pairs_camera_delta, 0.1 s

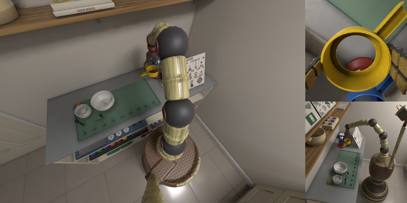R 0 -270 919, 0 53 85, -92 -34 21, 110. Base. Camera 817, 0 -53 -85

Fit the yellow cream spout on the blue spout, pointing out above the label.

position x=+6 y=-26 z=-3 rotation rx=-0.1 ry=-5.3 rz=-8.5 grip=-9
